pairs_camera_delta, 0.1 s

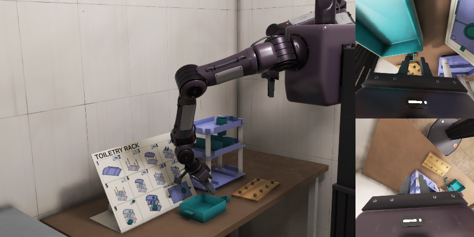R 434 -113 1898, 2 98 21, -1 21 -98, 22. L 136 292 1666, 53 75 40, -42 -17 89, 28. Base. Camera 685, -3 -98 -20

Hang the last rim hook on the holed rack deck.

R: position x=+0 y=+0 z=+0 rotation rx=+0.0 ry=+0.0 rz=+0.1 | L: position x=+4 y=+5 z=+4 rotation rx=-0.4 ry=+0.0 rz=+0.3 | base forward=+0 left=+0 turn_left=+0.0
